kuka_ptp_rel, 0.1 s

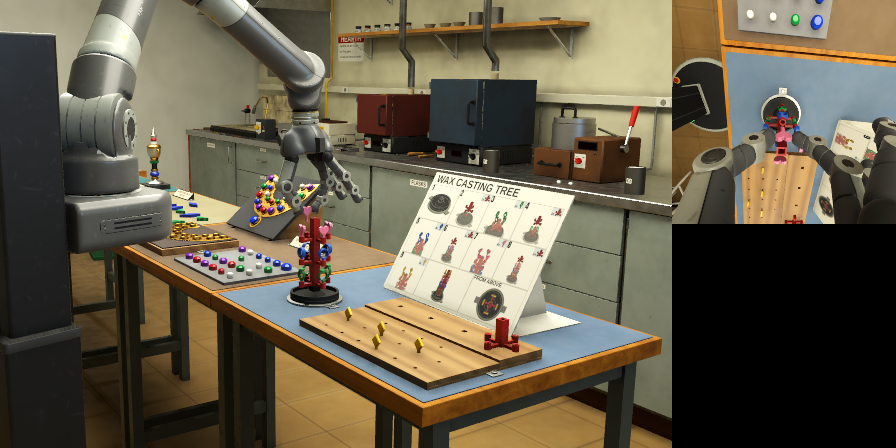R joints -40 33 -47 109 16 58 -28, 575 21 195, 3 -1 -100, 98 -18 3, 21, tips 0 -24 175, 30 116 164, 0 20 178, -30 116 164. Torso joints 832. Base. Camera -616 -1223 480, 71 68 -19, 70 -72 1

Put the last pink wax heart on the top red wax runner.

PTP_REL {A1 0.32, A2 0.47, A3 0.38, A4 0.00, A5 0.64, A6 -0.40, A7 0.17}
GRIP(5.7)
